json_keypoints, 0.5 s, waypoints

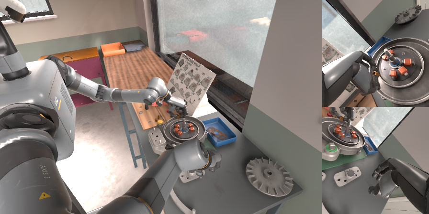R 531 -253 131, 0 -2 -100, 91 42 -1, 29, tips 17 24 124, 26 70 125, 6 70 125, -13 40 66. L 589 96 108, 0 1 -100, -97 24 1, 2, tips 17 -32 108, 25 -56 109, 6 -44 67, -13 -41 60. Base. Camera 286 -575 702, 24 78 -58, 93 -35 -8
{"right": {"points": [531.1, -250.3, 250.7, 508.8, -263.5, 130.9, 553.6, -242.9, 130.5], "thumb": [17.1, 24.0, 123.5], "index": [25.6, 70.0, 124.7], "middle": [5.6, 69.5, 124.8], "ring": [-13.1, 40.1, 66.4]}, "left": {"points": [589.5, 94.9, 227.6, 578.4, 98.2, 107.7, 599.5, 92.8, 107.6], "thumb": [17.0, -31.8, 107.8], "index": [24.8, -56.1, 109.2], "middle": [5.6, -44.0, 67.2], "ring": [-13.3, -41.3, 60.0]}, "base": [0.0, 0.0, 0.000]}

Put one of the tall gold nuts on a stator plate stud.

{"right": {"points": [530.5, -250.1, 251.2, 508.0, -262.9, 131.5, 553.3, -242.9, 131.0], "thumb": [17.2, 23.6, 123.6], "index": [25.2, 70.2, 124.7], "middle": [5.6, 69.7, 124.9], "ring": [-13.5, 39.6, 65.7]}, "left": {"points": [604.6, 66.6, 215.6, 594.3, 69.2, 95.7, 613.7, 64.4, 95.6], "thumb": [18.1, -35.0, 106.7], "index": [24.8, -52.9, 107.7], "middle": [5.6, -44.0, 67.1], "ring": [-13.2, -41.3, 59.9]}, "base": [0.1, 0.0, 0.001]}
